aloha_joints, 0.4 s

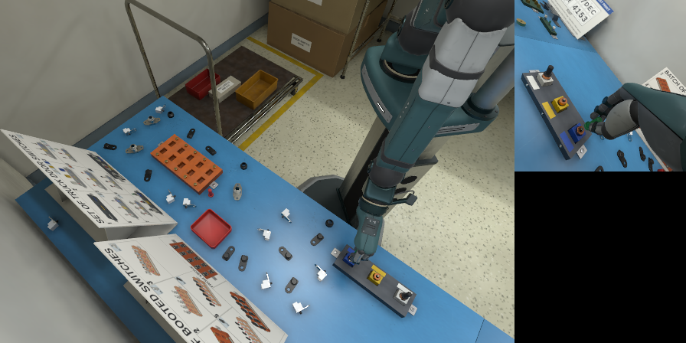R joints -62 46 128 -36 0, 268 422 101, 4 7 -100, 47 88 8, 5, tips 15 36 125, 24 55 126, 7 56 126. Torso joints 857. Base. Camera 579 613 870, -10 -52 -85, -99 15 2
[-1.079, 0.803, 2.242, -0.625, 0.001, 0.05, 0.015, 0.036, 0.125, 0.024, 0.055, 0.126, 0.007, 0.056, 0.126, 0.857, 0.000, 0.000, 0.000]

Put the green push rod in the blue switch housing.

[-1.082, 0.807, 2.243, -0.623, 0.001, 0.00, 0.015, 0.039, 0.124, 0.024, 0.053, 0.126, 0.007, 0.054, 0.126, 0.857, 0.000, 0.000, 0.001]
